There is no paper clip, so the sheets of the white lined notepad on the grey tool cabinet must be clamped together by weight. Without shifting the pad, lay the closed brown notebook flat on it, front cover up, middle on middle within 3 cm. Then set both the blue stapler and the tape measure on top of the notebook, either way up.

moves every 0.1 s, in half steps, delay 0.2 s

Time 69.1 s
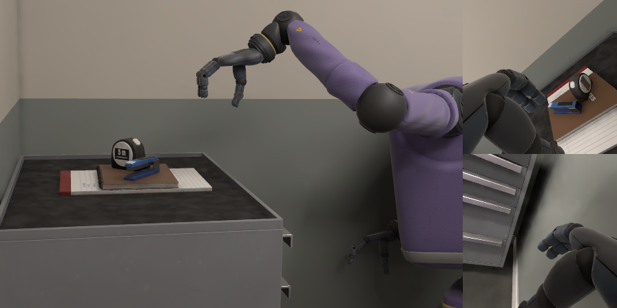C510 R599653708473591468404479521083t517489604i526592607m507592607e706610725 L493527604474596491591527532058t517497606i526423607m507423607e570528564

hold
hold
hold
hold
hold
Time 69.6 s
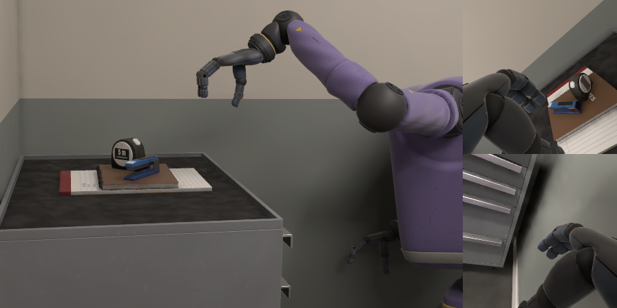C510 R599653708473591468404479521083t517489604i526592607m507592607e706610725 L493527604474596491591527532058t517497606i526423607m507423607e570528564

done
